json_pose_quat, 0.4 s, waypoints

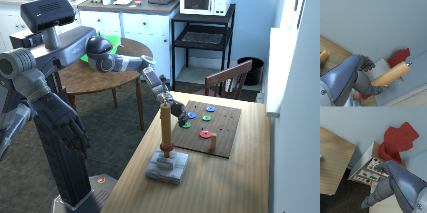R 486 -339 428, 0 0 -100, 100 0 0, 96, tips 15 -12 123, 21 106 124, 4 106 125, -13 107 122, -28 104 102. L 535 106 230, 25 -97 1, -97 -25 -1, 60, tips 15 -9 125, 21 -84 126, 4 -84 126, -13 -85 122, -28 -85 110. Base. Camera 1034 -708 933, -46 69 -56, 84 54 -4
{"right": {"position": [0.486, -0.339, 0.428], "rotation": [0.001, -0.707, -0.707, 0.000], "gripper": 0.096, "thumb": [0.015, -0.012, 0.123], "index": [0.021, 0.106, 0.124], "middle": [0.004, 0.106, 0.125], "ring": [-0.013, 0.107, 0.122], "little": [-0.028, 0.104, 0.102]}, "left": {"position": [0.535, 0.106, 0.230], "rotation": [0.432, 0.555, -0.434, 0.564], "gripper": 0.060, "thumb": [0.015, -0.009, 0.125], "index": [0.021, -0.084, 0.126], "middle": [0.004, -0.084, 0.126], "ring": [-0.013, -0.085, 0.122], "little": [-0.028, -0.085, 0.110]}, "base": [0.000, 0.000, 0.000]}

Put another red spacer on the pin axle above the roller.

{"left": {"position": [0.531, 0.123, 0.230], "rotation": [0.433, 0.554, -0.435, 0.563], "gripper": 0.066, "thumb": [0.015, -0.006, 0.124], "index": [0.021, -0.087, 0.126], "middle": [0.004, -0.087, 0.126], "ring": [-0.013, -0.088, 0.121], "little": [-0.027, -0.089, 0.109]}}
